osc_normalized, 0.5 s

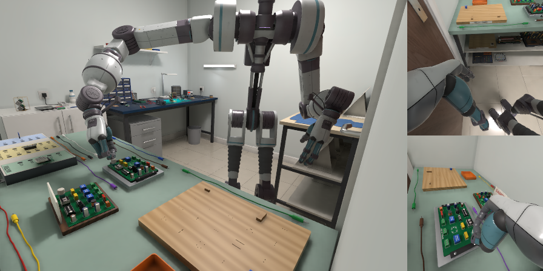R 468 -576 56, -8 33 -94, 97 23 -1, 0, tips 24 50 132, 28 64 135, 9 55 79. L 256 187 50, -40 -26 -88, -91 25 34, 119, tips 21 14 152, 30 -130 154, 6 -130 154. Base. Camera 1132 -182 376, -95 -8 -31, -9 100 2

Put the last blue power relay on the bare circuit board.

[0.159, 0.194, 0.073, 0.001, -0.002, -0.104, 0.83, -0.017, -0.157, 0.040, -0.025, 0.173, 0.034, 0.000, -0.014, 0.075, 0.000, 0.000, 0.000, 0.000, 0.000, 0.000, -1.00, 0.000, 0.000, 0.000, 0.000, 0.000, 0.000, 0.000, 0.000, 0.000, 0.000, 0.000, 0.000]
